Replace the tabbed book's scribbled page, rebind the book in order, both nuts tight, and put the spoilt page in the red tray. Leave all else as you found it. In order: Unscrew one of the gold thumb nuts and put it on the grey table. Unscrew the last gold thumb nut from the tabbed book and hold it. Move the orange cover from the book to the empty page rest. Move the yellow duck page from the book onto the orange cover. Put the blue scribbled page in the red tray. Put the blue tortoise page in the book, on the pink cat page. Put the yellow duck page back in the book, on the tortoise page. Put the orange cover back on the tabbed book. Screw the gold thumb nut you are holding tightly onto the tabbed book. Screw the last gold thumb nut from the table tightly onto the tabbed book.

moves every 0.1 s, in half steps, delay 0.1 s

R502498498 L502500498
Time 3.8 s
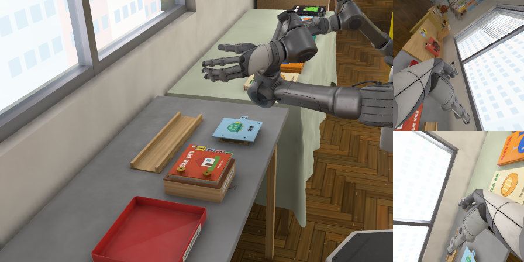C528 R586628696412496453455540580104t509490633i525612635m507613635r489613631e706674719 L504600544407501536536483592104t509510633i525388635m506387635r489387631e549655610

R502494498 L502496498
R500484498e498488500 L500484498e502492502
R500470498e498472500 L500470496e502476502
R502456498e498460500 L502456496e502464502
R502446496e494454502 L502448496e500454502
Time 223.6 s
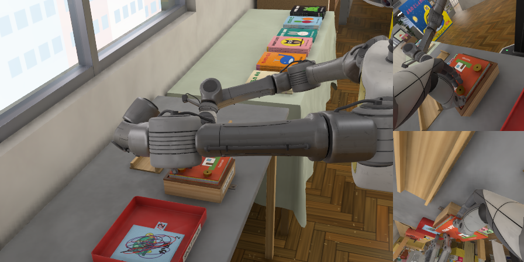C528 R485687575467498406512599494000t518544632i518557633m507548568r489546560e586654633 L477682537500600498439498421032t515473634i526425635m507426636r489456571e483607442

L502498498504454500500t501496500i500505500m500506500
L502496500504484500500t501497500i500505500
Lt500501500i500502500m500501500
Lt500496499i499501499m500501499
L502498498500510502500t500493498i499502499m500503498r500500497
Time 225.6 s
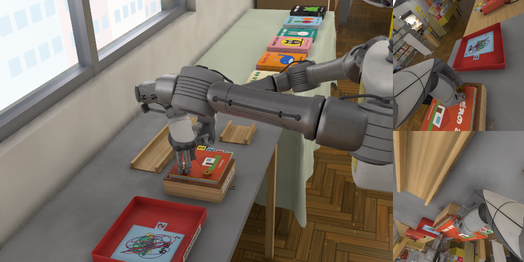C528 R485687575467498406512599494000t518544632i519557633m507548568r489546560e585654633 L477682537501600501481499598016t516466633i525433635m506435634r489453560e494600488

L500496498500626502500t500487496
L500496498500626502500t500487496
L500496498500626502500t500487496
L500496498500626502500t500487496
L502496496500626500500t499487496
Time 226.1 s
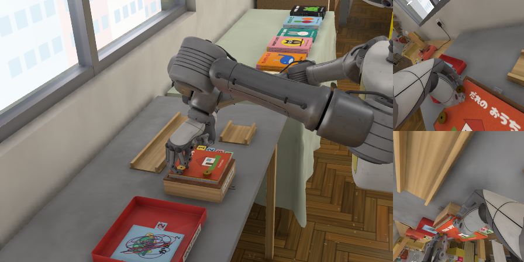C528 R485687575467498406512599494000t518544632i519557633m507548568r489546560e585654633 L476682537500600500580500560016t516466633i525433635m506435635r489453560e495583482

L502496498502624500500t499487496e484462420
L502496498502620500500t499491498i499505499m500504499
L504496498502606500500t500498500i500501500m500501500
L504498496502580500500t500501500i500499500m500499500
L502498498502544500500
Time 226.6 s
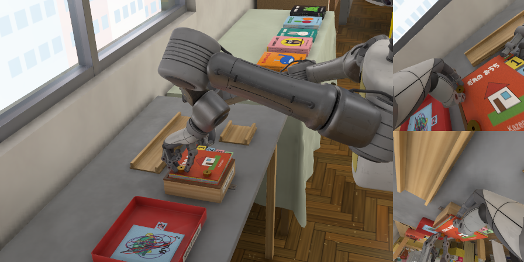C528 R485687575467498406512599494000t518544632i519557633m507548568r489546560e585654632 L477682537500600500591500459017t516467634i525433635m506435635r489453560e491574462

Lt500500499i500499499m500499499
Lt500501500i500499500m500499500
Lt500503500i500496500m500496500
L500498496500496500500t499505500i500495501m500492500r500502504
L500498496500472500500i500495500m501492500r500503507
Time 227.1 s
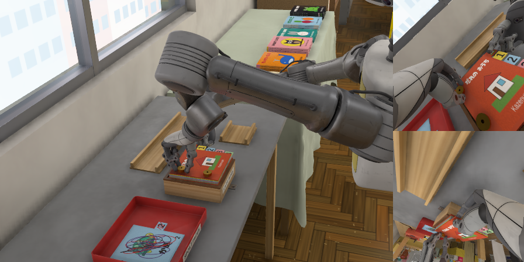C528 R485687575467498406512599494000t518544632i519557633m507548568r489546560e585654632 L477682537500600500581500442024t515470634i525430635m506431635r489453560e490574457

L502496498500440498500m501495500r500503507
L502496500500408498500i500498500r500501506e510514574
L502496500498386500500t500500501r500501504
L502498500498376502500r500500503
L502498498498374502500
